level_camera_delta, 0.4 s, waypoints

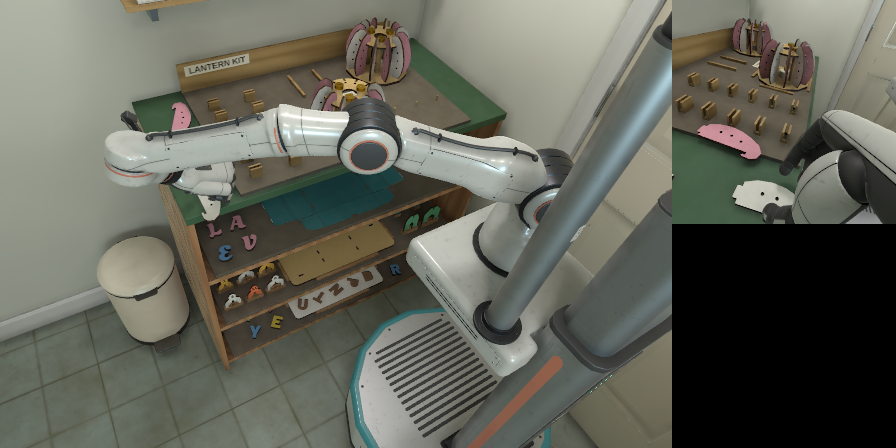R -251 789 790, -17 92 37, 90 -1 43, 26, tips 21 34 176, 21 100 178, 9 61 105, -14 57 94, -31 56 84. Base. Camera 1699, 5 75 65, 100 -7 0

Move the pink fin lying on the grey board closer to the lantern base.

R500499504500500500498t500501500i500497499m500500500r500500499l500500500
